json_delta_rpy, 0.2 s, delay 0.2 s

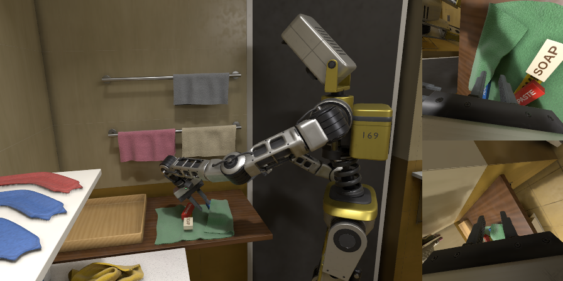R 413 -110 94, 69 11 -71, -70 -11 -70, 34. L 490 167 64, -47 -33 -82, 67 47 -58, 28. Base. Camera -9 1129 571, 42 -88 -23, -91 -42 -3

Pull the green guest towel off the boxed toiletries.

{"left": {"position": {"x": -2.6, "y": 1.9, "z": -0.2}, "rotation": {"roll": -0.1, "pitch": 0.1, "yaw": -0.1}, "grip": 0.25}}
